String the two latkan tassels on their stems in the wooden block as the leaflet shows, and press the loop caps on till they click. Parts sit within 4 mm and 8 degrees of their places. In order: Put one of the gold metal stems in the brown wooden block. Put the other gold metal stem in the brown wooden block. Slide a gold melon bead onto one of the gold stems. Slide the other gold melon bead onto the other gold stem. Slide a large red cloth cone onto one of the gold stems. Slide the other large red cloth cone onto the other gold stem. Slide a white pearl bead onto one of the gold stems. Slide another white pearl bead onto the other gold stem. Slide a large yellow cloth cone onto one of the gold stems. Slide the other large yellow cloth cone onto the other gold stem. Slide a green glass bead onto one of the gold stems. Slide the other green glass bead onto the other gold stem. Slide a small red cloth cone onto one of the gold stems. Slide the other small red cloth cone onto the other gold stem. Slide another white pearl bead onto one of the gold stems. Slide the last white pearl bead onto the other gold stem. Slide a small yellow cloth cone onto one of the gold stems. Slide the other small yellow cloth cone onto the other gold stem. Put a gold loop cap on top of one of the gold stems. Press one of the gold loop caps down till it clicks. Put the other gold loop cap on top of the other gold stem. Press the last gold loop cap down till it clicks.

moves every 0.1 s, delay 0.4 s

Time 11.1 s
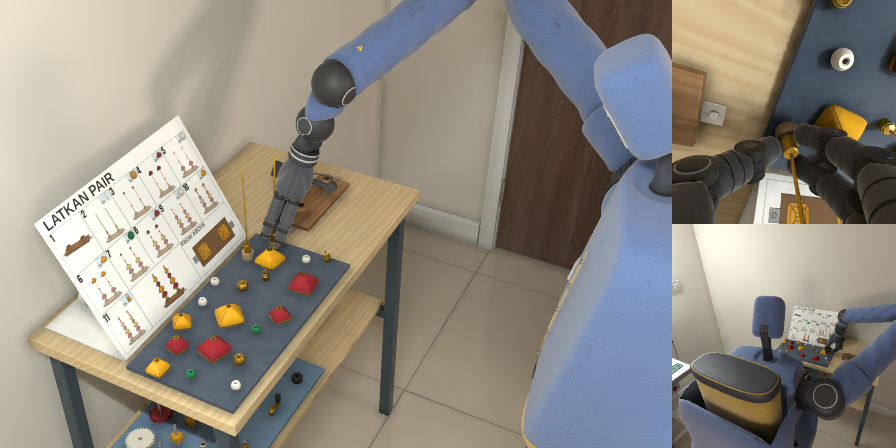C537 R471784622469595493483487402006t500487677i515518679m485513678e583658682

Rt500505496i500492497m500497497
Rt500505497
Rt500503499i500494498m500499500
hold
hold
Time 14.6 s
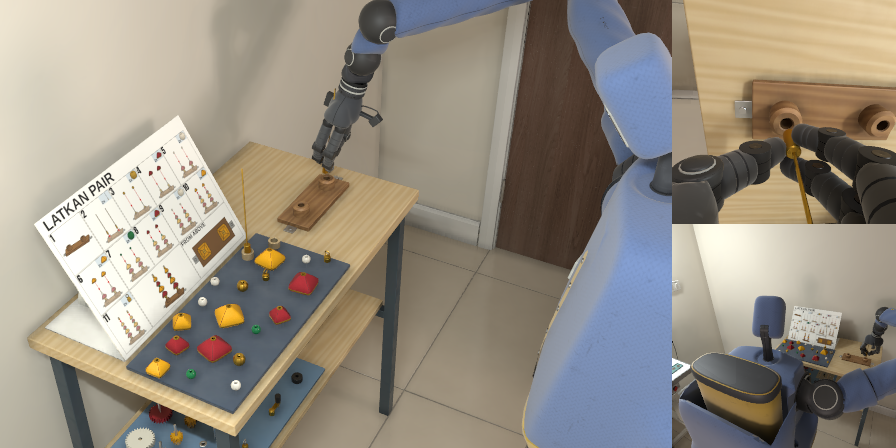C537 R498775677474596500457488411000t500491676i515516678m485507676e626670701

R500505498m500500501
R501504499
hold
hold
Ri500495499m500499499
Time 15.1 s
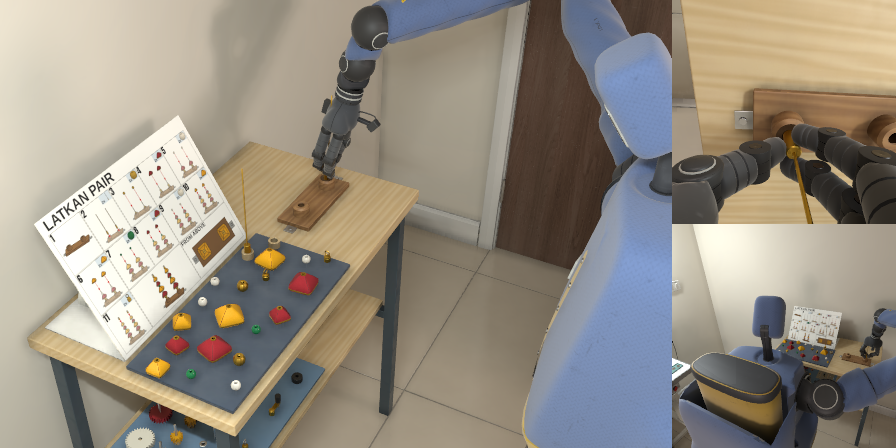C537 R499779677478597500456490411000t500491676i515516678m485507676e622670701

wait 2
Rt500499500i500498499m500503500
Rt500491501i500503500m500509501
Rt500487501i500506500m500513501
Rt500488501i500506500m500512501
Ri500504500m500508501
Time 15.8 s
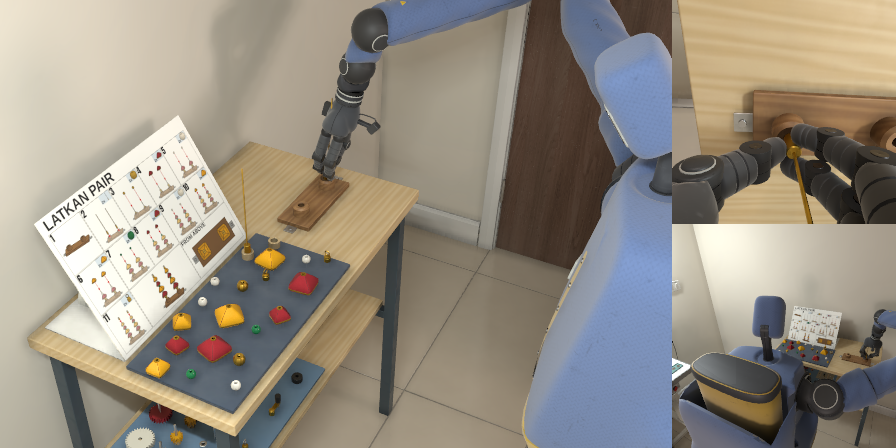C537 R499780677478597500456490411000t500491676i515515678m485508677e622671701

Rm500503500
hold
hold
hold
hold
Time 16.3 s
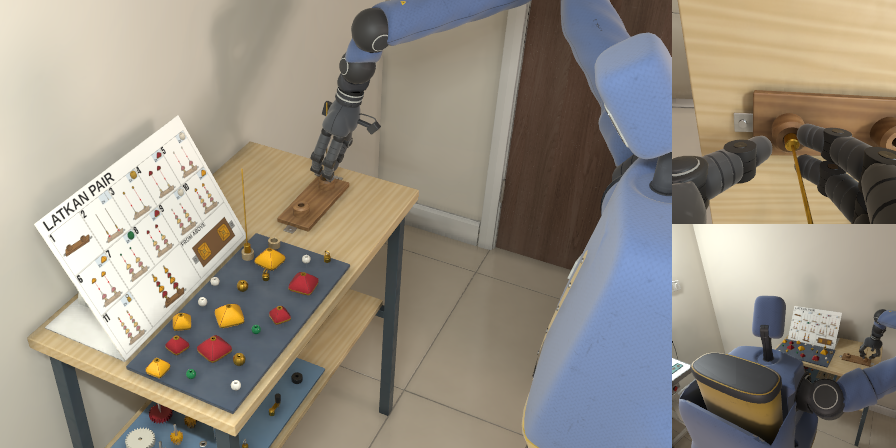C537 R499780677478597500456490411022t500477677i515521678m485522678e622671701

hold
R503496494
R508492490
R518486486e515496501
R525481482t500496500i500504500m500504500e521494501
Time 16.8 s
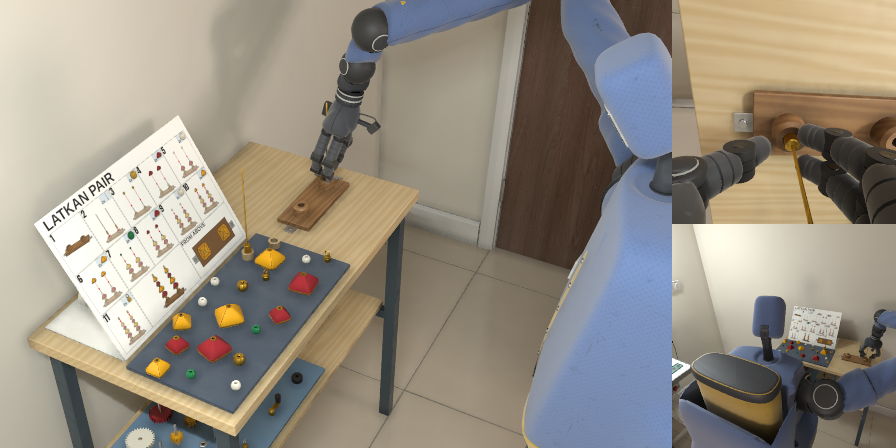C537 R499780677478597500456490411022t500477677i515522678m485522678e622671701

R523479472t500494500i500506500m500506500e517493500
R513481462500501501500e505492498
R493490456e482490494
R476498454500501501500e462490489
R466503454500502501500e454492487
